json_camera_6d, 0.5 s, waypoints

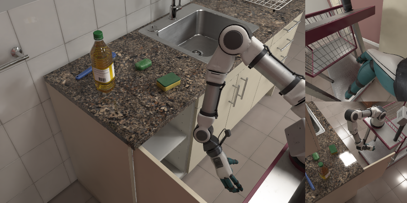R 349 304 1163, 69 47 54, -6 79 -60, 96, tips 15 -12 123, 21 106 124, 4 106 125, -13 107 122. Camera 1728, 0 -74 -68
{"arm": {"position": [0.349, 0.304, 1.163], "rotation": [0.717, -0.384, -0.582, -0.064, 0.794, -0.604], "gripper": 0.096, "thumb": [0.015, -0.012, 0.123], "index": [0.021, 0.106, 0.124], "middle": [0.004, 0.106, 0.125], "ring": [-0.013, 0.107, 0.122]}}

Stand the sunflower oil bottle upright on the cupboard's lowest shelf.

{"arm": {"position": [0.260, 0.221, 1.072], "rotation": [0.562, -0.121, -0.818, -0.639, 0.564, -0.523], "gripper": 0.096, "thumb": [0.015, -0.012, 0.123], "index": [0.021, 0.106, 0.124], "middle": [0.004, 0.106, 0.125], "ring": [-0.013, 0.107, 0.122]}}
